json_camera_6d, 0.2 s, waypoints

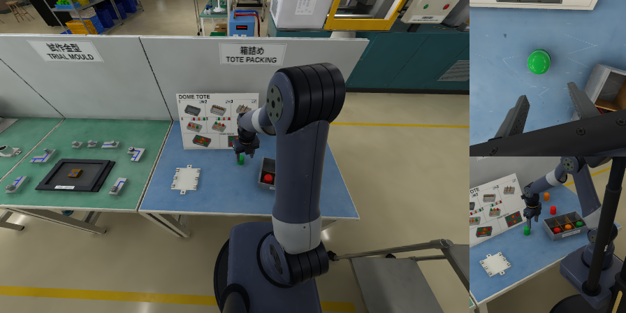R 49 3 765, 0 60 80, 95 -26 19, 60. Base. Camera 713, 0 -59 -81
{"arm": {"position": [0.049, 0.003, 0.765], "rotation": [-0.324, -0.759, 0.565, 0.946, -0.261, 0.192], "gripper": 0.060}, "base": [0.000, 0.000, 0.000]}

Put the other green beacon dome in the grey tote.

{"arm": {"position": [0.035, -0.015, 0.783], "rotation": [-0.315, -0.762, 0.565, 0.949, -0.249, 0.193], "gripper": 0.060}, "base": [0.000, 0.000, 0.000]}
